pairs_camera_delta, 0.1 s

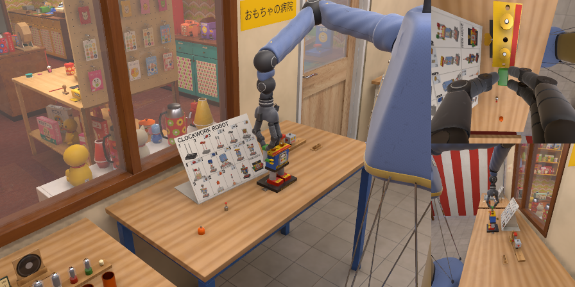R 219 2 1808, 6 91 41, 70 25 -67, 16, tips 0 -19 175, 15 18 178, -15 19 177. Base. Camera 1000, -5 -91 -42

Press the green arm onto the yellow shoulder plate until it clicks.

position x=+4 y=+1 z=+4 rotation rx=+1.3 ry=+0.1 rz=+0.9 grip=-15 thumb thumb_x=+0 thumb_y=+24 thumb_z=-12 index index_x=+0 index_y=-22 index_z=-9 middle middle_x=+0 middle_y=-20 middle_z=-8 | base forward=+0 left=+0 turn_left=+0.0
